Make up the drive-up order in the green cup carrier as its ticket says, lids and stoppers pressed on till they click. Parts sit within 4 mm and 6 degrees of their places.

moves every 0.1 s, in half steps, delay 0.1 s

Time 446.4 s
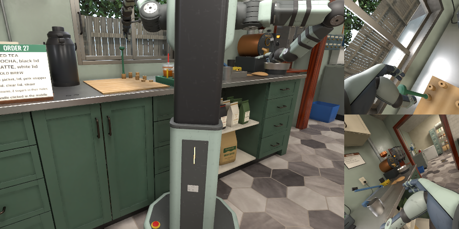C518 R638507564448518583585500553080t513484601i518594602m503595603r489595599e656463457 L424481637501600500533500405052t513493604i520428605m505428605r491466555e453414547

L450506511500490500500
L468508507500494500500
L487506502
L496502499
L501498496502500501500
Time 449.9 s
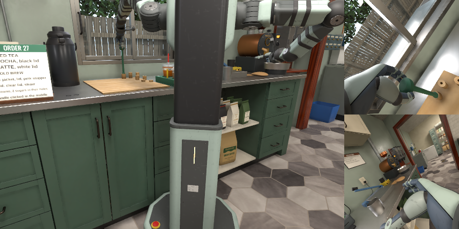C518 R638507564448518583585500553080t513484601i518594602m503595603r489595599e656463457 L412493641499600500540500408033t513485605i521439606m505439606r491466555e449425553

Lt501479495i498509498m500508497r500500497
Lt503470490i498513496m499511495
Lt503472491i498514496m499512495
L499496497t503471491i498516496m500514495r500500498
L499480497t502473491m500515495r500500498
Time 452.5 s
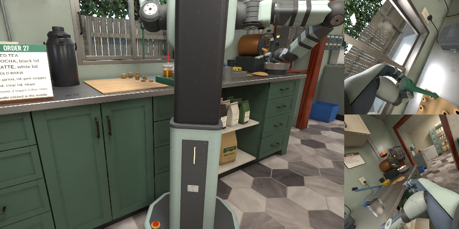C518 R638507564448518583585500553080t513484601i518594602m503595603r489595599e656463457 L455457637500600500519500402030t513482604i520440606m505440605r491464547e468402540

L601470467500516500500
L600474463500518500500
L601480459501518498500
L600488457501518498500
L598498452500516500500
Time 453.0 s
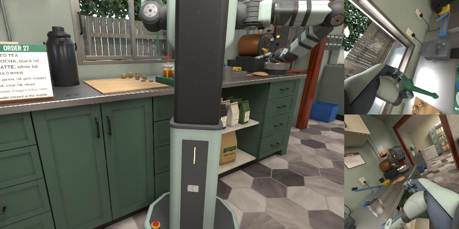C518 R639507564448518583585500553080t513484601i518594602m503595603r489595599e656463457 L482449629500600500503500400030t513482604i520440606m505440605r491464547e478395530

L596506449498516499500
L592520448498516499500
L587534446500516500500
L575554449501514498500
L565570454501512498500
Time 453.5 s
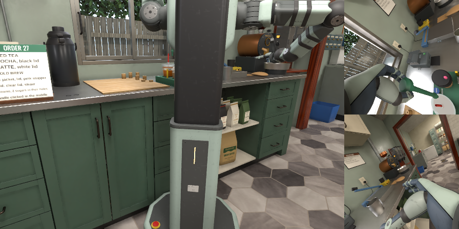C518 R639507564448518583585500553080t513484601i518594602m503595603r489595599e656463457 L507453616499600500489500401030t513482604i520440606m505440605r491464547e486392521

L550584463500510500500
L534592473500508500500
L520586483t501472491
L509574490
L502554494
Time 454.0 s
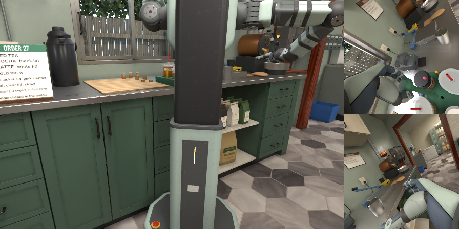C518 R639507564448518583585500553080t513484601i518594602m503595603r489595599e656463457 L520474608500600500481500402030t513482604i520440606m505440605r491464547e492393523

L497534495500502500500
L497516497
hold
hold
hold
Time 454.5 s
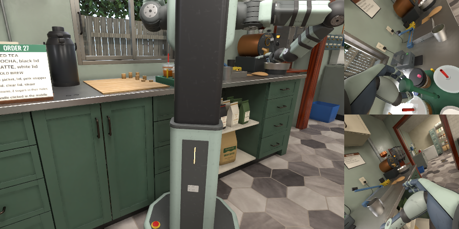C518 R639507564448518583585500553080t513484601i518594602m503595603r489595599e656463457 L520483607500600500480500402030t511483604i520440606m505440605r491464547e493395527

hold
hold
L494498498
hold
hold
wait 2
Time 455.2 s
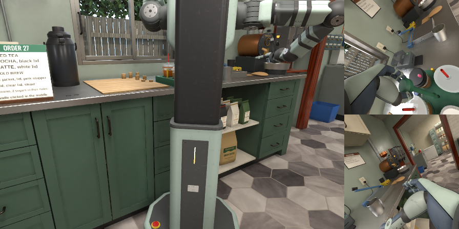C518 R639507564448518583585500553080t513484601i518594602m503595603r489595599e656463457 L520483607500600500480500402030t511483604i520440606m505440605r491464547e493395527

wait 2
L499508497t504472491
L501516498
L501518498
L500514500
L498512499
L498510499
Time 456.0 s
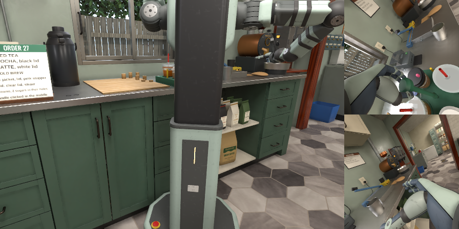C518 R639507564448518583585500553080t513484601i518594602m503595603r489595599e656463457 L521486607500600500480500402030t512483604i520440606m505440605r491464547e494396529

L497506497
hold
hold
hold
L494508498501500498500t505459481i498522492m500520491
L493520496501500496500t507451471i497528488m499525487
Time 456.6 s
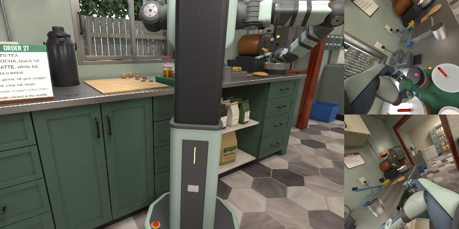C518 R639507564448518583585500553080t513484601i518594602m503595603r489595599e656463457 L521488607500600500480500402030t512483604i520440606m505440605r491464547e494396530

L491524495t507450470m499526487
L490522497501500496500t508449469i495529488m497528487
L494520498t510449468m496528486
L497518497
L499516497
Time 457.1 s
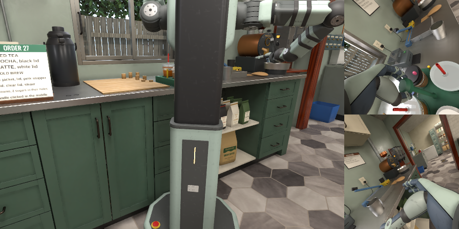C518 R639507564448518583585500553080t513484601i518594602m503595603r489595599e656463457 L519494607503600501480501402028t508482604i523442605m506440605r491464547e493398533

L497516497
L497522497
L494526498t514450468
L494528498t512450469
L495526496497500501500
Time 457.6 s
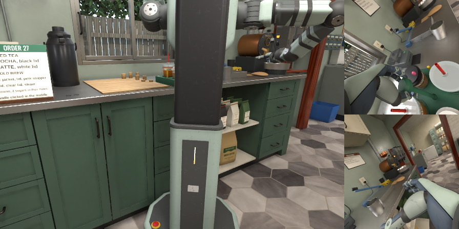C518 R639507564448518583585500553080t513484601i518594602m503595603r489595599e656463457 L520495607503600502480503402028t508481604i523442605m504440605r491464547e494399535

hold
hold
L496530499
L496534499
L495534496
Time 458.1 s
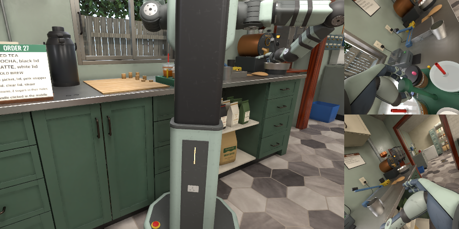C518 R639507564448518583585500553080t513484601i518594602m503595603r489595599e656463457 L520495607503600503480503402028t508481604i523442605m504440605r491464547e494399535

L495534496
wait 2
L497516497498500499500t506470490i496514496m500515495
L496502499500500500500t501500500i500501500m500501500
L498500499t500501500i501500500m500501500
L497500497i501499500m500499500
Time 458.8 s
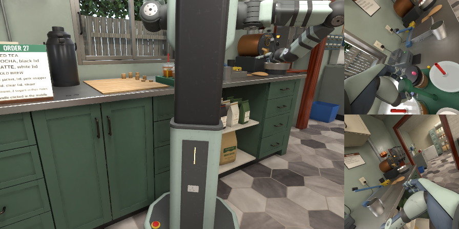C518 R639507564448518583585500553080t513484601i518594602m503595603r489595599e656463457 L520495607503600503480503402029t508483604i522442605m504439605r491464547e494399534

Lt500499500
Li500498500m500498500
Lt500503500i500495500m500495500
Lt503507499i499491499m500491499r500501504
Lt504509500i497490500m501489500r500502505
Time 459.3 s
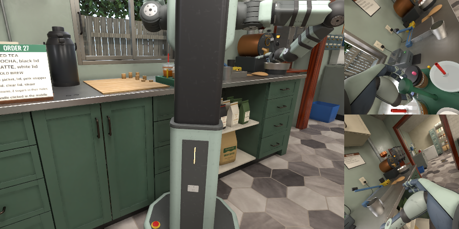C518 R639507564448518583585500553080t513484601i518594602m503595603r489595599e656463457 L520495607502600503480503402035t508485604i523439605m504436606r491464547e494398534

Lt504509500i497490500m501489500r500502506
Lt502507500i498492500m501492500r500501504
L499486497t501504501i499496500m501497500r500500503
L499464497
L494444494m500502500
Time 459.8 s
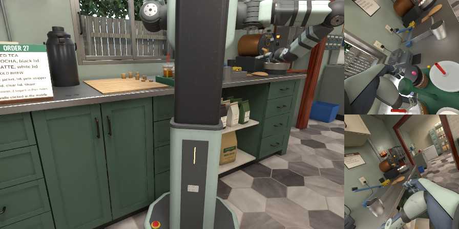C518 R639507564448518583585500553080t513484601i518594602m503595603r489595599e656463457 L520494607502600503480503402059t512496604i520425605m505423605r491466554e494398533

L483436486m500502500
L464442469
L437456446
L429474439e403480454
L441488449e358502486
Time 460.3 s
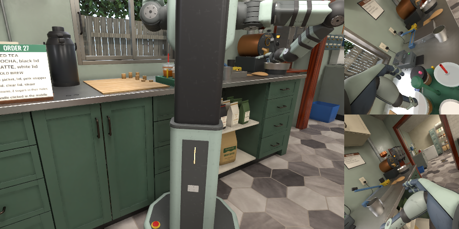C518 R639507564448518583585500553080t513484601i518594602m503595603r489595599e656463457 L513480602502600503480503402059t512497605i520425605m505425605r491466555e487391521

L452496461e351524507
L456498467e369536508
L459498466500498500500e383544504
L453498456e379560503
L447500449e380572499
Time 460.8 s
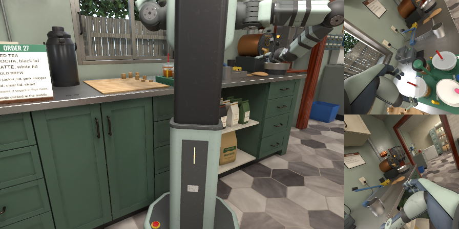C518 R638507565448518583585500553080t513484601i518594602m503595603r489595599e656463457 L501478591503600503481504402059t512497605i520425605m505425605r491466555e452397519

L452500459e410564498
L464502474e446546499
L483502488
hold
hold
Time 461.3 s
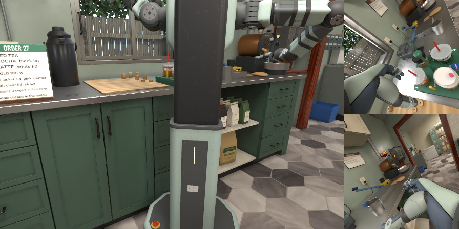C518 R638507564448518583585500553080t513484601i518594602m503595603r489595599e656463457 L491479583503600503481504402059t512497605i520425605m505425605r491466555e432411519

hold
hold
hold
L497500497
hold
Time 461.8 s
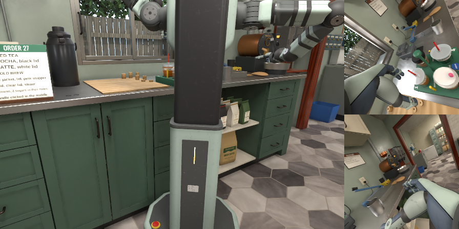C518 R639507564448518583585500553080t513484601i518594602m503595603r489595599e656463457 L491479583503600503481504402059t512497605i520425605m505425605r491466555e432410519

L499500496
hold
hold
hold
hold
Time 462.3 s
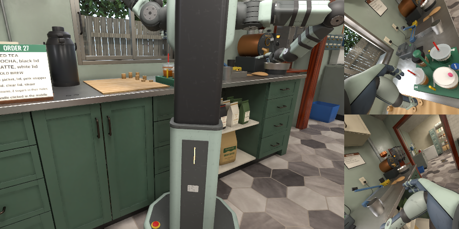C518 R639507564448518583585500553080t513484601i518594602m503595603r489595599e656463457 L491479582503600503481504402059t512497605i520425605m505425605r491466555e432410518

hold
hold
hold
hold
hold
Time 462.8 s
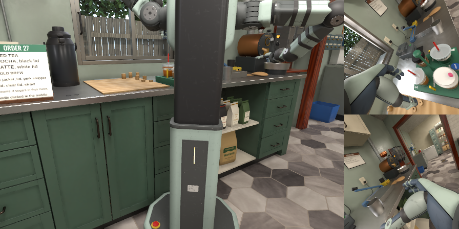C518 R639507564448518583585500553080t513484601i518594602m503595603r489595599e656463457 L491479582503600503481504402059t512497605i520425605m505425605r491466555e432410518

done
